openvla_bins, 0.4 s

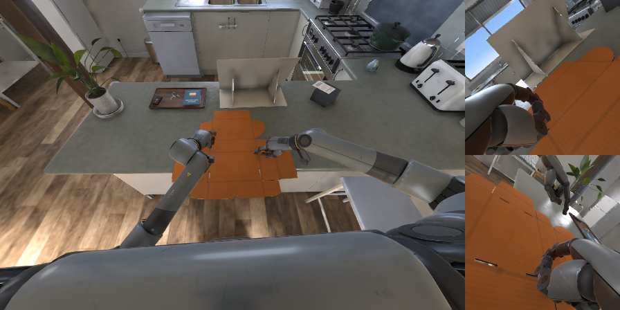R 170 3 733, -16 48 86, -91 -41 6, 0, tips 36 77 94, 29 110 121, 6 40 65, -13 37 59. L -110 -43 718, 6 32 95, -22 93 -30, 0, tips 35 -78 94, 30 -110 121, 6 -40 64, -13 -38 60. Base. Head -4 57. Camera 650, 0 -54 -84

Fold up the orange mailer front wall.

128 128 128 128 128 128 0 128 128 128 128 128 128 128 128 128 128 128 128 139 179 78 124 128 128 0 128 128 128 128 128 128 128 128 128 128 128 128 128 128 128 128 128
